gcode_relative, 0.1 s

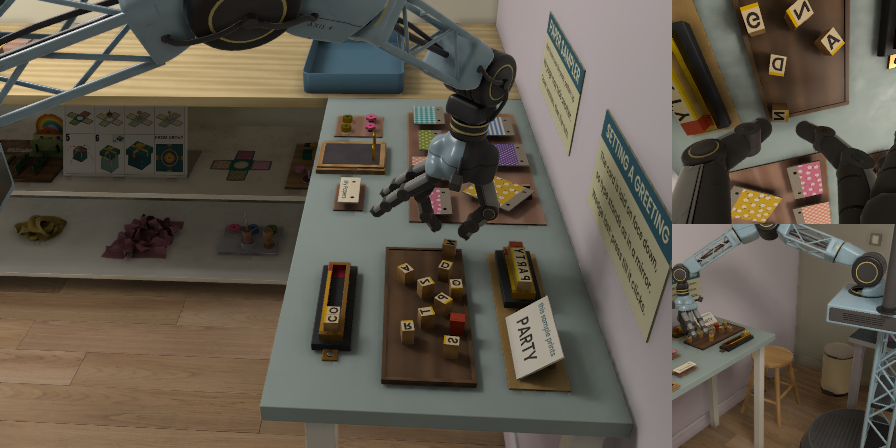R 849 269 66, -8 4 -100, -90 42 9, 28, tips 0 -27 176, 30 125 157, 0 25 178, -30 124 157. Base. Camera 570 -680 731, 7 82 -56, 99 -10 -3

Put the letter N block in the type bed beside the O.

G91 G1 X-0.1 Y-1.5 Z-5.5 A0.0 B0.0 C0.0 S28.2
